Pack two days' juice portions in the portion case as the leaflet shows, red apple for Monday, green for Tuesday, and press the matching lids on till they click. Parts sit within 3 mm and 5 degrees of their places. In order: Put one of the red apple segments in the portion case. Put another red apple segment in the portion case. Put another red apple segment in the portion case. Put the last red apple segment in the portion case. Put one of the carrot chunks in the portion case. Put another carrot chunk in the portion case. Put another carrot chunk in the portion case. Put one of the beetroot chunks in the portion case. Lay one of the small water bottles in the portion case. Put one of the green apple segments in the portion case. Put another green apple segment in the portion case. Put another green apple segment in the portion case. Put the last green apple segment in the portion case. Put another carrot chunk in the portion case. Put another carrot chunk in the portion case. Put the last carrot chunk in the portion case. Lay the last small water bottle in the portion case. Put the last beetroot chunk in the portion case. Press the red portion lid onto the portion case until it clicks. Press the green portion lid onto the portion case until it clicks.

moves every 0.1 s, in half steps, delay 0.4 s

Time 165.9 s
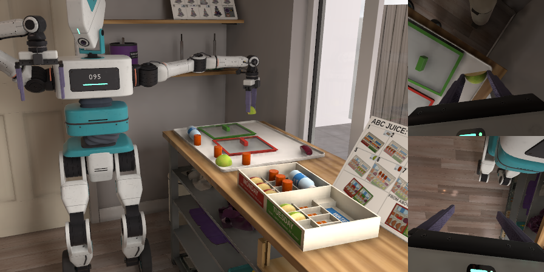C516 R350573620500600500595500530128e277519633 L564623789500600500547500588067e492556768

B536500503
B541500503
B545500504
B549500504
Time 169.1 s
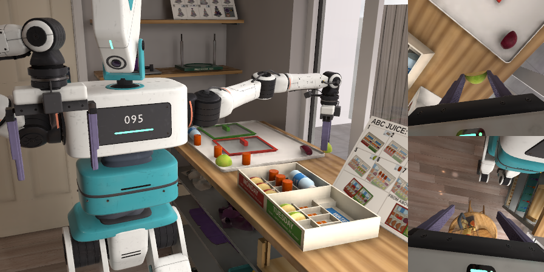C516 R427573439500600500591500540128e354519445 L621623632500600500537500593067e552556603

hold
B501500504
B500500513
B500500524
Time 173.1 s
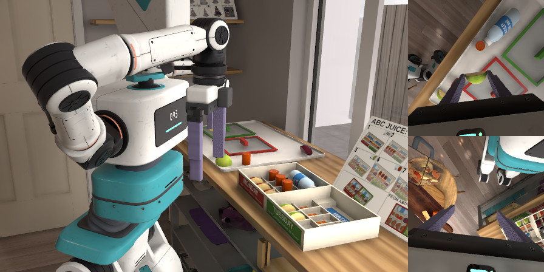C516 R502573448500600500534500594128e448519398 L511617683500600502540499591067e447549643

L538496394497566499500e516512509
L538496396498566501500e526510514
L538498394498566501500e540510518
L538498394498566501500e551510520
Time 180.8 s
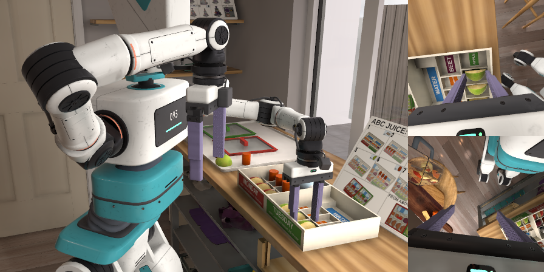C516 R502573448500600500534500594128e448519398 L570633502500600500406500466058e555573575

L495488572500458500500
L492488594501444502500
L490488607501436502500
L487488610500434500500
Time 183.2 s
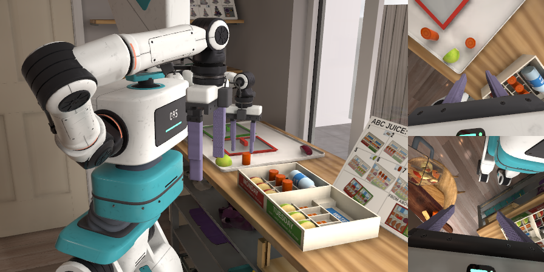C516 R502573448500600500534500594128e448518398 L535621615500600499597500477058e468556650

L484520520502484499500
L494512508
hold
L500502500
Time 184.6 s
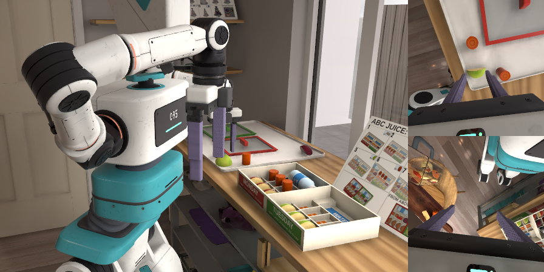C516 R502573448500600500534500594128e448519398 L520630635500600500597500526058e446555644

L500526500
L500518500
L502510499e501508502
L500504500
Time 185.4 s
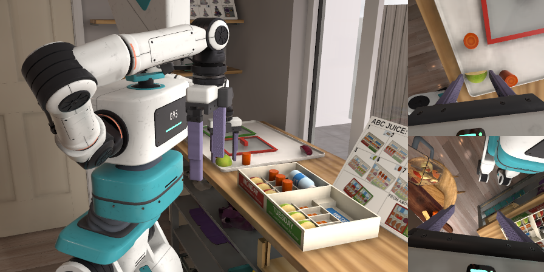C516 R502573448500600500534500594128e448518398 L520640635500600500597500525077e448556645

hold
hold
hold
hold
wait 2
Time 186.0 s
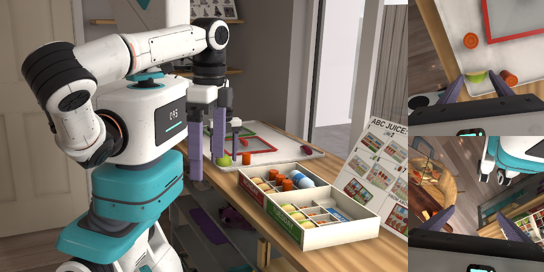C516 R502573448500600500534500594128e448518398 L520640635500600500597500525072e447556645

hold
L500492500
L500480500
L501454497500502500500
L502430495499504503500e497494499
L513422483499512503500e515496506
L528428465500522500500e530496513
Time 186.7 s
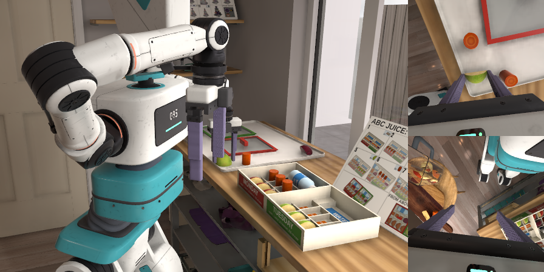C516 R502573448500600500534500594128e448518398 L520639635500600500597500525067e447556645

L546448442500538500500e563498523
L558470423500552500500e592506528
L565484412500560500500
L565488406498562501500
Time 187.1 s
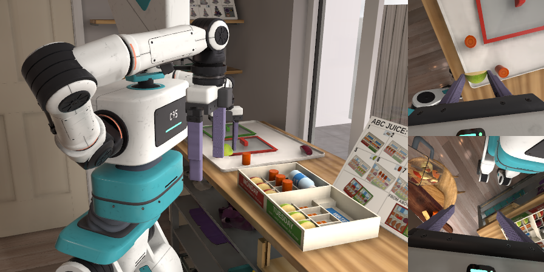C516 R502573448500600500534500594128e448519398 L521628634500600500598500522067e448555645

L562490403498562501500
L561492401497564499500
L559494401499564498500
L557496400499562498500
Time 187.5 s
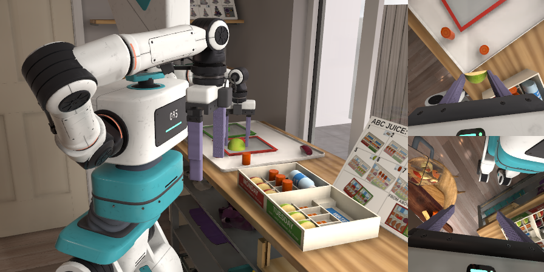C516 R502573448500600500534500594128e448519398 L533617618500600501599501484067e466555650

L554496397498562501500
L549496397498564501500
L547498395499564498500e613522434
L544500394499564498500
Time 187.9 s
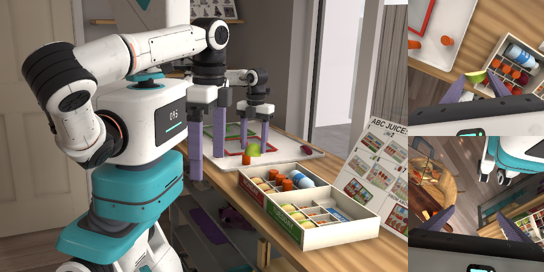C516 R502573448500600500534500594128e448518398 L545616598499600500583501444067e496559649

L542500395499564498500
L537502392497564499500
L535502391497562499500e570496413
L532502390499562498500e561482412
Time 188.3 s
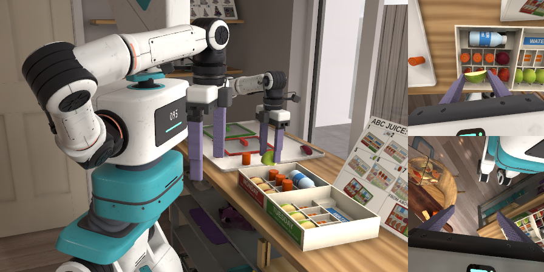C516 R502573448500600500534500594128e448519398 L558615573499600501541501409067e524566636

L530504390499564498500e554484403
L528506389497564499500e544480407
L525506388497562499500
L522508387497562499500
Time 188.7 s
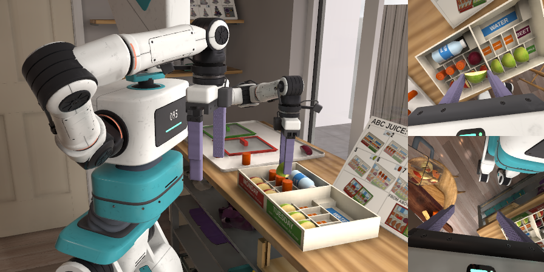C516 R502573448500600500534500594128e448518398 L565615552499600501498501400067e542568617

L521510387497564499500
L517512389497562499500
L513516396499556498500
L509522410499548498500
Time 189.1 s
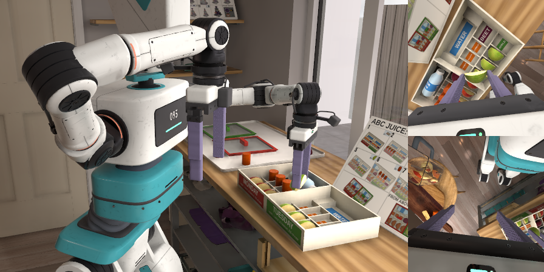C516 R502573448500600500534500594128e448519398 L572616524500600501446501416067e553564594

L508522436497534499500
L505518465497520499500
L504512486
L501506496498502501500
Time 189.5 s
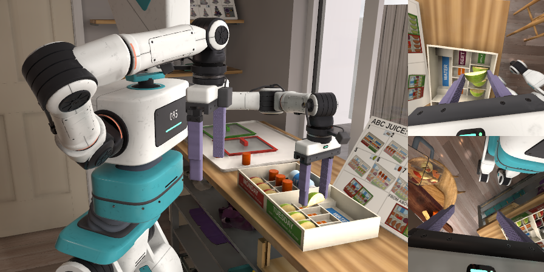C516 R502573448500600500534500594128e448518398 L575619500500600501414500449067e555564570

hold
hold
L500512500
L499528498500498500500
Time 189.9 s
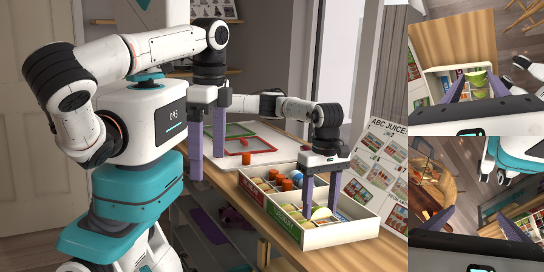C516 R502573448500600500534500594128e448519398 L576623490501600501406501465067e554565561

L499544498
L499552498
L497550499
L499542496
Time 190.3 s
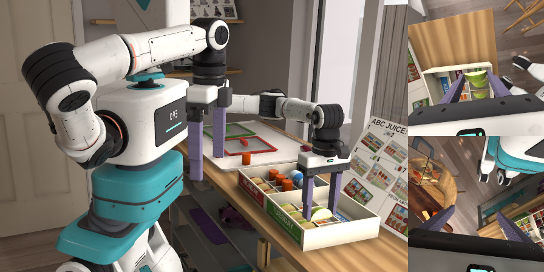C516 R502573448500600500534500594128e448519398 L576624490500600500406500466067e554565561

L499528498
L500514500
L500506500
hold
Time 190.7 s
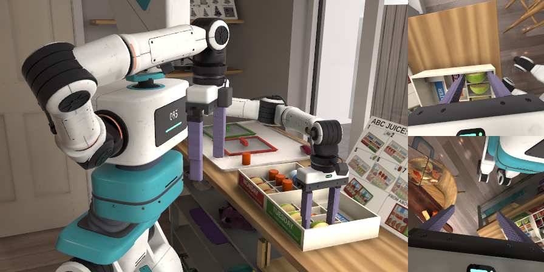C516 R502573448500600500534500594128e448519398 L576633490500600500406500465067e554571561

hold
L500500500500500500510
L500500500500500500504
hold
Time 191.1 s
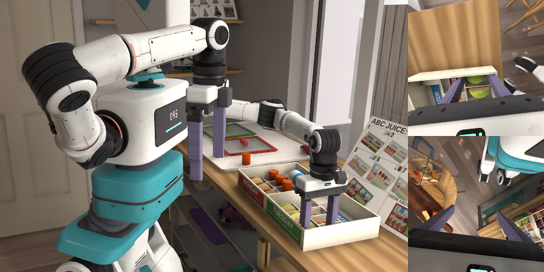C516 R502573448500600500534500594128e448519398 L576639489500600500406500465067e554573561

L500494500
L500490500
L500492500
hold
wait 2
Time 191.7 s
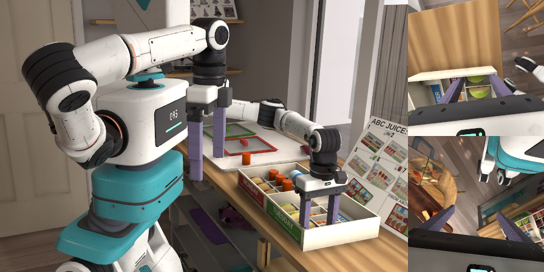C516 R502573448500600500534500594128e448519398 L576638489500600500406500465071e554572561

hold
L500500500500500500487
hold
hold
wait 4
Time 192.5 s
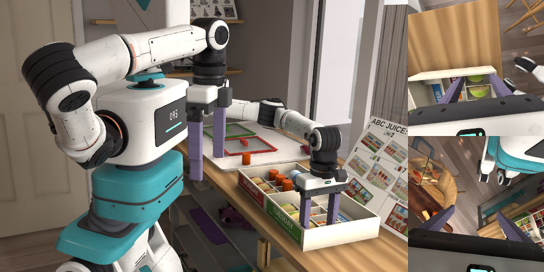C516 R502573448500600500534500594128e448519398 L576637489500600500406500465071e554572561

L497500499
L496500499
L493500498
L493500498
hold
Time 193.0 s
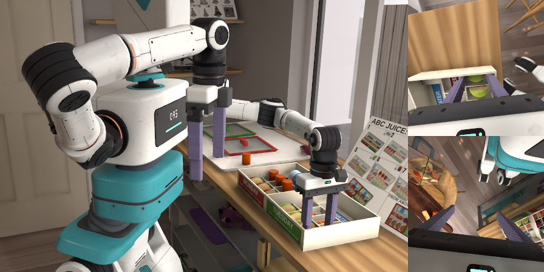C516 R502573448500600500534500594128e448519398 L576637489500600500406500465059e554572561

L497494499
L498486501
L500468500
L500446500
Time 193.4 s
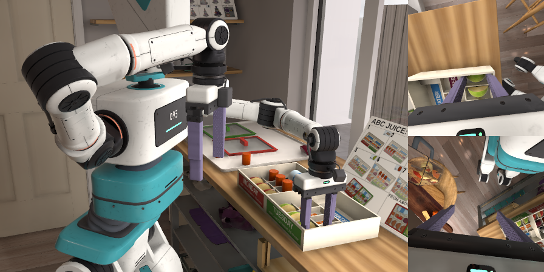C516 R502573448500600500534500594128e448519398 L575637489500600500406500465058e554572561

L499444503
L499460509
L495476529
L488482557
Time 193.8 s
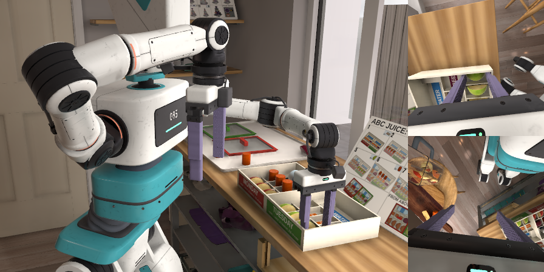C516 R502573448500600500534500594128e448519398 L574634489500600500406500465058e554570561

L480484589501502502500
L474484617
L473488630501502502500
L471490637
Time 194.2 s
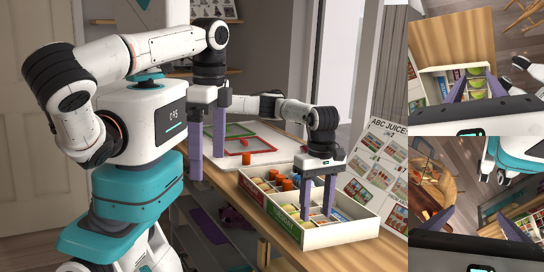C516 R502573448500600500534500594128e448519398 L574625490500600500406500465058e555566564

L469492637501502502500
L469492637
L469496637503502501500
L471498637503502501500
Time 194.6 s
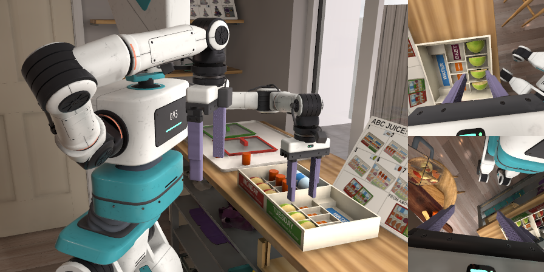C516 R502573448500600500534500594128e448519398 L569621516501600500406500466058e554566588

L469500637
L469500639501502504500
L469502639501504504500
L471504637
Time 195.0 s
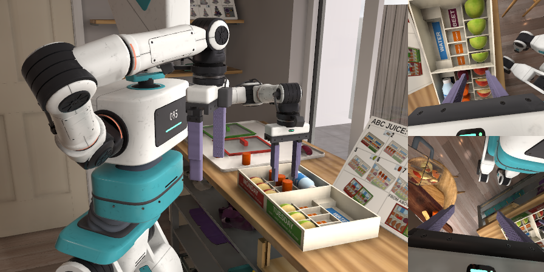C516 R502573448500600500534500594128e448519398 L563619542501600499406501467058e542566617

L471506637503502501500
L471506637e371486544
L469510637502502499500e374494528
L471512637e388490513
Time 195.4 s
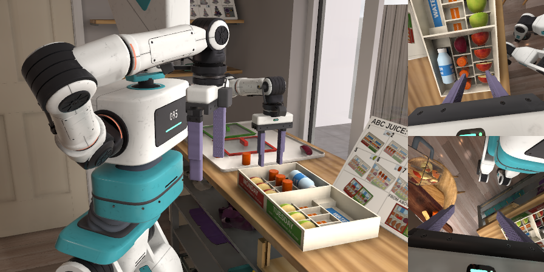C516 R502573448500600500534500594128e448519398 L556619576500600499405500469058e517564640

L473516630503502501500e405488505
L475520618e428494499
L479524594503502501500
L485524562
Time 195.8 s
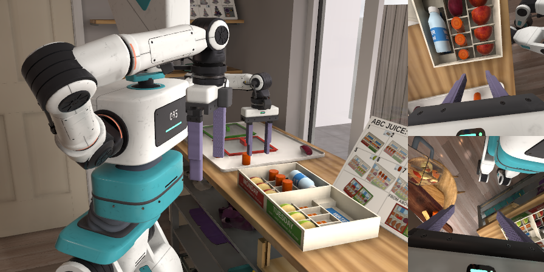C516 R502573448500600500534500594128e448519398 L549621607500600499404500470058e488561651

L493518534
L498510513
L501504502500500500500
hold
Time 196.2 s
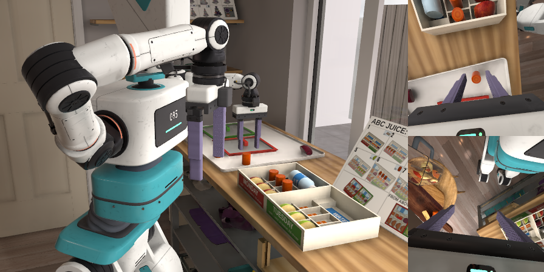C516 R502573448500600500534500594128e448519398 L544625632500600500404500472058e471559651

hold
hold
L502508499
L504518499
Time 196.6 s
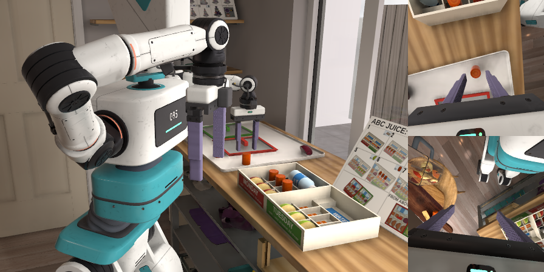C516 R502573448500600500534500594128e448519398 L543628637500600500404500472058e469559651

L502528499
L500532500
L500530500
L500524500
L500516500
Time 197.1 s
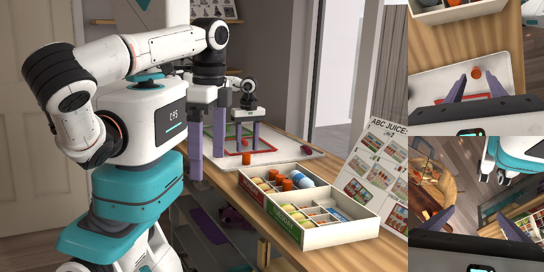C516 R502573448500600500534500594128e448519398 L543630637500600500404500472058e470559651

L500510500e496510501
Le498508501
hold
hold
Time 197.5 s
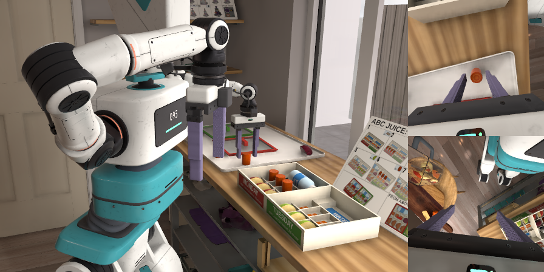C516 R502573448500600500534500594128e448519398 L544636637500600500404500472058e471558651

hold
L500500500500502500473
hold
hold
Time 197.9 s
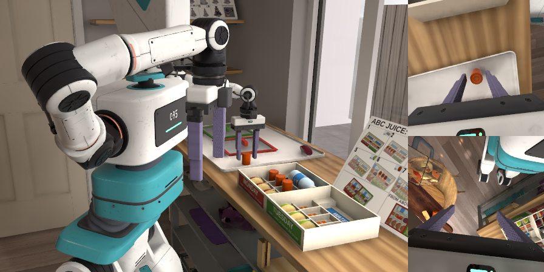C516 R502573448500600500534500594128e448519398 L543637637500600500404500472058e471559651

hold
hold
hold
hold
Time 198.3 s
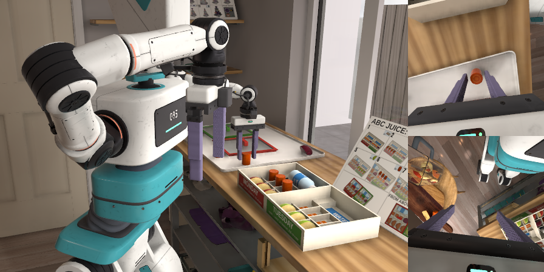C516 R502573448500600500534500594128e448519398 L544637637500600500404500473040e471559651

hold
L499492498
L499482498
L499458498
L502434493
L511422475500498500500
L519424451e533504504
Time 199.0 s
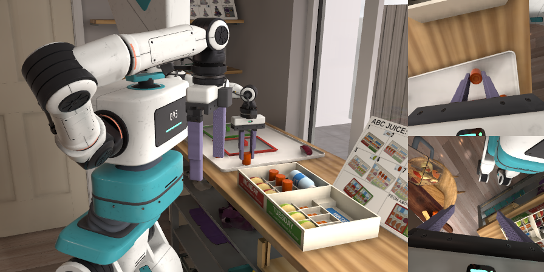C516 R502573448500600500534500594128e448519398 L544637637500600500404500473034e471559651

L530444422e558508503
L539466398e585512501
L543482386500498500500
L546490381
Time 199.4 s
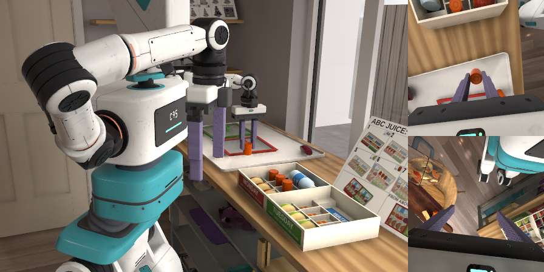C516 R502573448500600500534500594128e448519398 L544624634500600500404500472034e471559651

L547496378
L547496378
L547498378
L545500379500498500500
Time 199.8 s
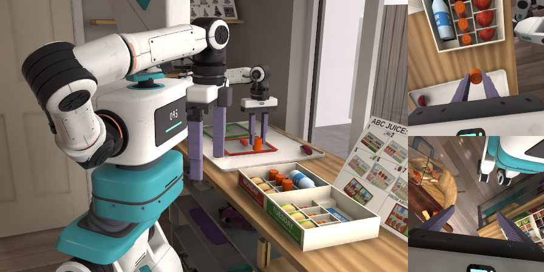C516 R502573448500600500534500594128e448518398 L552615613500600501404500471034e489561650

L545504379
L547506378497498499500
L547508378e588502411
L546512381
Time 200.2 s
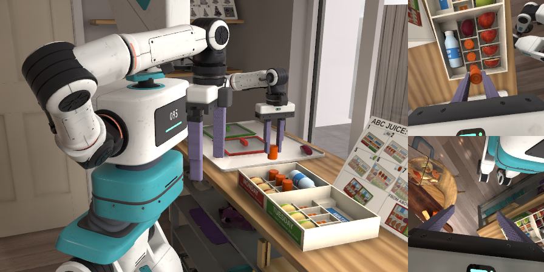C516 R502573448500600500534500594128e448518398 L562614586500600501404500471034e515563642

L542516393
L535522410499498498500
L524522441
L514520468
